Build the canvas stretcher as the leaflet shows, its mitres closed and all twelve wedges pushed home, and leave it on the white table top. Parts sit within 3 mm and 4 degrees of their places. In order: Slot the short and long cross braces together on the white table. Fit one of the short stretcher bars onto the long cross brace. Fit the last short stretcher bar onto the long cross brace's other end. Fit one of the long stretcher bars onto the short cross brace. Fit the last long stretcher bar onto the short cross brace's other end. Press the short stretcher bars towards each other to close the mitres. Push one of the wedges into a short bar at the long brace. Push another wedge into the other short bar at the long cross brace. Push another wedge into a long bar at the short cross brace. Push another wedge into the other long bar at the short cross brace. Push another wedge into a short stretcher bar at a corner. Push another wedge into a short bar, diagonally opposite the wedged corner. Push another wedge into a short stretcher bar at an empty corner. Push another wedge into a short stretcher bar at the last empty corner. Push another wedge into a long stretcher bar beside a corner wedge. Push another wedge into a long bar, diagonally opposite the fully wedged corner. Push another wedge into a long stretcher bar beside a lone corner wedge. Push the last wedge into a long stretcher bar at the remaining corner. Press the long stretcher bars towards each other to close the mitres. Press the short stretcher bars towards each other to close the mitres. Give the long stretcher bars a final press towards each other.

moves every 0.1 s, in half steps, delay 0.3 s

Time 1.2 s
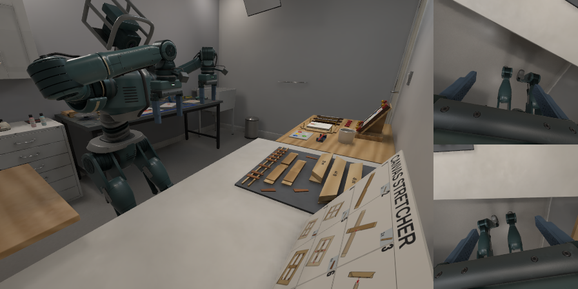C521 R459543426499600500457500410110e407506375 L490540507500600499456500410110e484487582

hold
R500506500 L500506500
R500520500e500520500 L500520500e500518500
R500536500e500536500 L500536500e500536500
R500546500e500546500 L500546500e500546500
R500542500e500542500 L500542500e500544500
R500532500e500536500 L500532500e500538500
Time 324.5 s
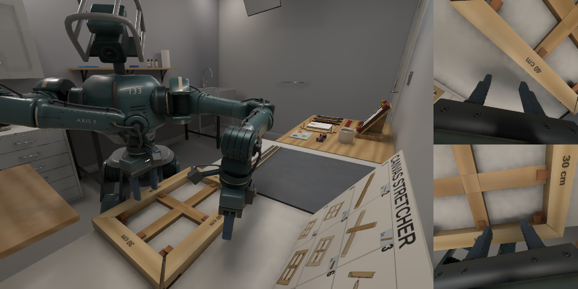C521 R444591388499600500445499417054e374519369 L502589350493600505520496598054e536535416

hold
hold
hold
hold
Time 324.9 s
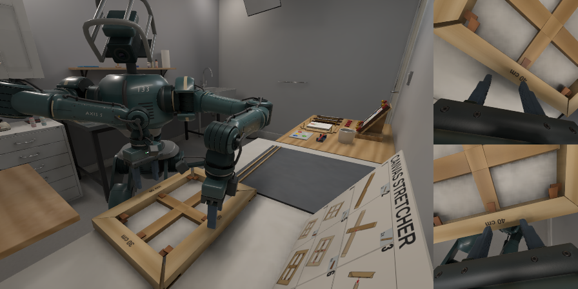C521 R443590396499600500440499420054e371519381 L498589355493600505526497596054e536535419

hold
hold
R495502510 L507502502497508499500
R492506524500498500500 L515506505495518498500
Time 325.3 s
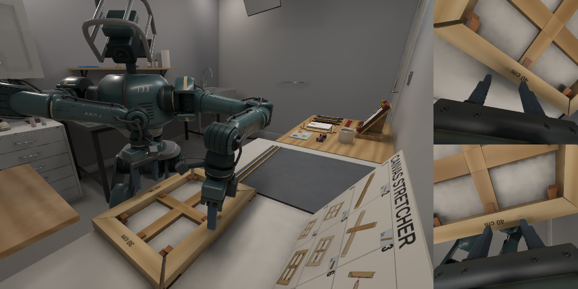C521 R443591395499600500440499420054e371519380 L498589354493600506526496597054e536535418

R486514542500496500500 L525510510492532497500
R483522550500494500500 L533516513492540495500
R484530542 L533526513492540495500
R490536530500498500500 L525534510493532494500
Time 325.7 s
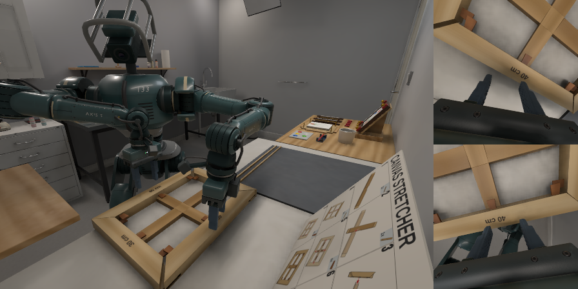C521 R441592401499600500441499419054e371520380 L502590355495600502541500591054e537536421

R497542514 L515542505496518495500
R498542505 L505546502
R500532500 L503538501500502500500
R500522500 L500526500
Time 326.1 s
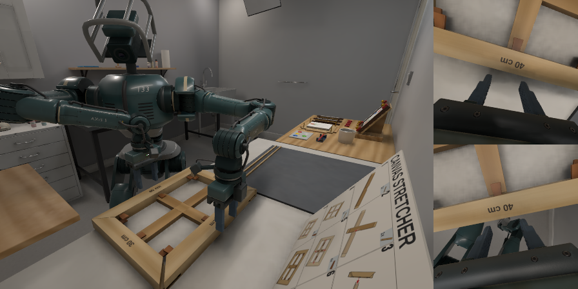C521 R439599406499600500443499418054e372523380 L506597357499600499557501582054e540538425

L500512500
R500504500
hold
hold
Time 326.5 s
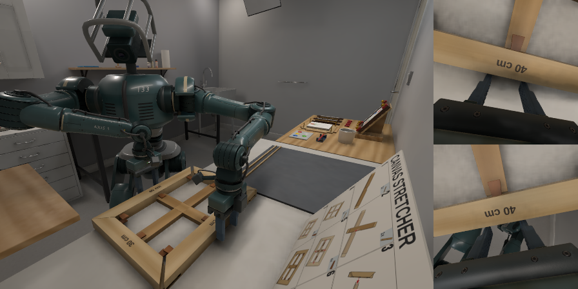C521 R439604406499600500443499418054e373526380 L507603357499600499558501581054e540540425

R502502499 L496502501
R506504498500502500500 L492504501500502500500
R507504497 L490506502
R507504497500502500500 L489506504500502500500
R507502495 L491504504
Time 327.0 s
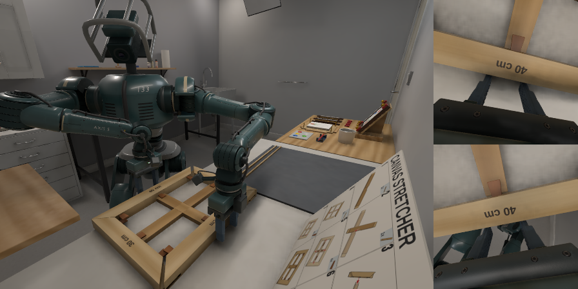C521 R439605406499600500442499418054e373527380 L506603357499600499558502581054e539540425

R507502495 L493502503501502502500
R507500495499500498500 L491500504
R508500493499500496500 L491500505503500503500
R515498488e510494503 L498500501
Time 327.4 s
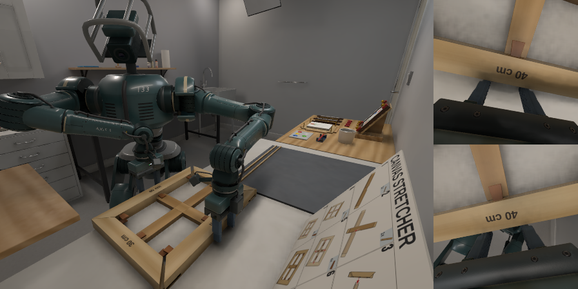C521 R440605405498600500441499419054e374527380 L504604357499600499559502580054e539540425

R523498483 L504500494
R528498479 L507502491
R526498479 L507502491
R520498484
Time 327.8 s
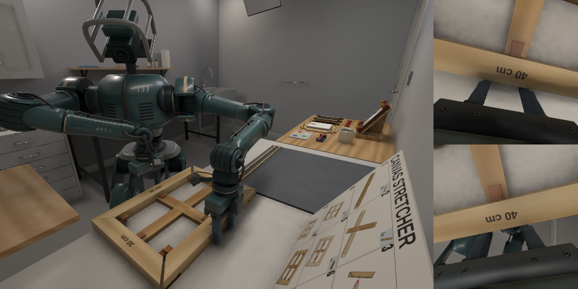C521 R442605405498600500441499419054e375526380 L506604357499600499559501580054e539540424

L496500501
hold
hold
R508498493 L493500503
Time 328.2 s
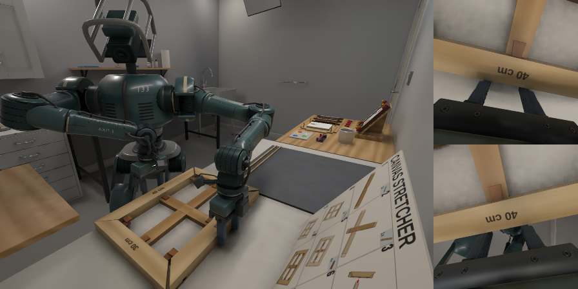C521 R444605403499600500441499419054e377527381 L508604355499600499559501581054e539540424

R504498494 L496500501501502502500
R501492497497500499500 L500494500
R498484501500500500500 L503486497500500500500
R496464501 L505468496
R492448495500496500500 L506454500500496500500e505476502
R487440473498484501500 L506446515500488500500
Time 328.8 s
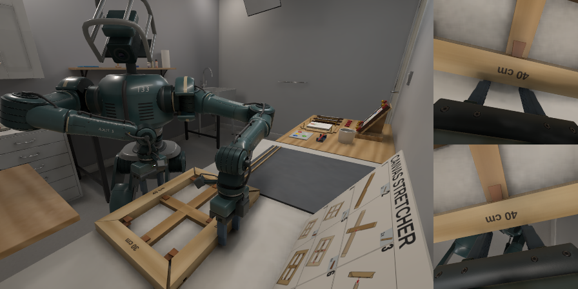C521 R444604403499600500442499419054e376526381 L508603355499600499560501580054e539540424

R481444450500472500500 L504446533500476500500
R472458421500460500500e451480495 L504458554500460500500
R463476403500450500500e447492495 L504474571500446500500
R461488397498446501500e449500496 L506484577500440500500
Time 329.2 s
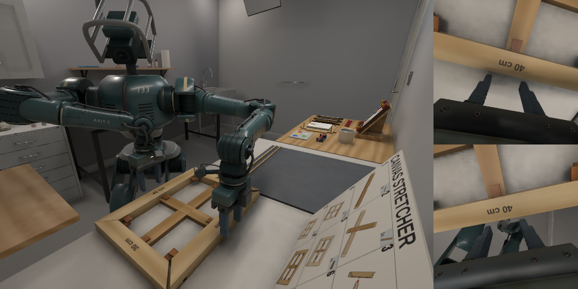C521 R442594400499600500448499415054e371521380 L509594356499600499555501584054e541536427

R463496403500446500500e456508497 L507490574503444501500
R471498425500458500500 L505492558503456501500
R481500450498472501500 L504494539501470502500
R493500475498486501500 L501498519500484500500
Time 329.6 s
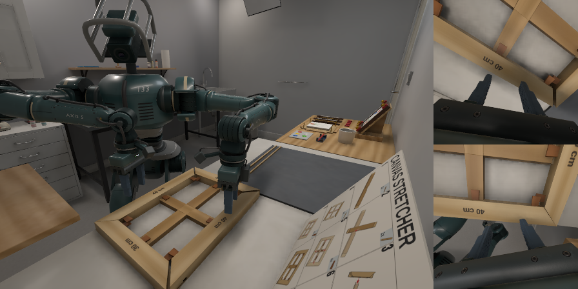C521 R434589378499600500484500401054e360521379 L510588373500600498515502599054e547533440

L500500506
hold
L500500500
B501499501
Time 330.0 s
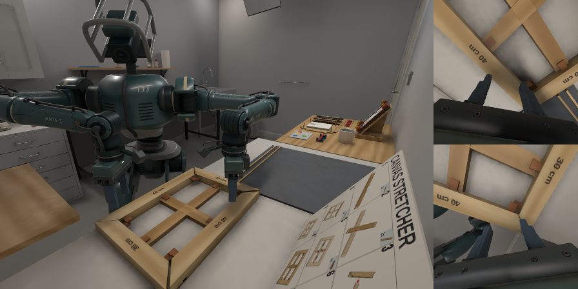C521 R431589371499600500497500400054e358521379 L511587378499600498501502600054e548533444

B502496509
B504489523
B507481540
B510474554
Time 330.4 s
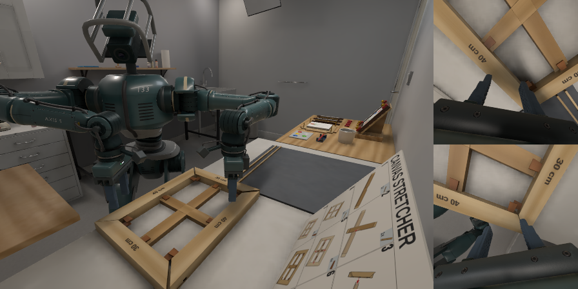C521 R432589371499600500498500400054e359521378 L511588378500600499500501600054e548533445

B513469563
B513468566
B513469564
B511472558
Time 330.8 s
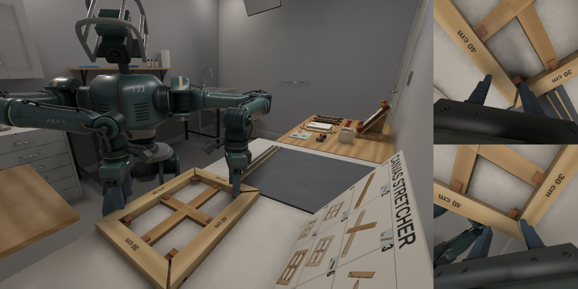C521 R437589369499600500512500401054e363521367 L514588388500600499486501599054e541533459

R500500500 B509477547
B506485532
B503494514
hold
